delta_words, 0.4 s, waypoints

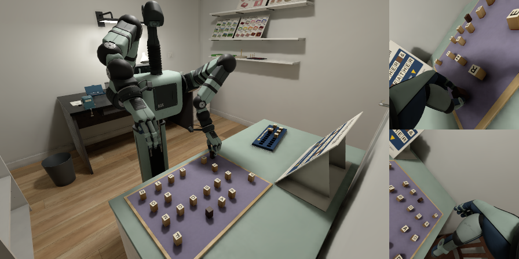R -138 259 467, 0 100 0, 66 0 -75, 81, tips 13 -10 103, 18 89 104, 3 90 105, -11 90 102. L 89 525 767, 1 100 0, -59 0 80, 6, tips 13 -26 104, 14 -53 105, 5 -36 57, -8 -34 51. Base. Camera 561, 0 45 89, 100 1 0

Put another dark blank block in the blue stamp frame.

R right 0 tipaway 0 L right 16 up 39 away 10 ccw 1 close 6t502485495i502515495m500499497r500500497 B500500500
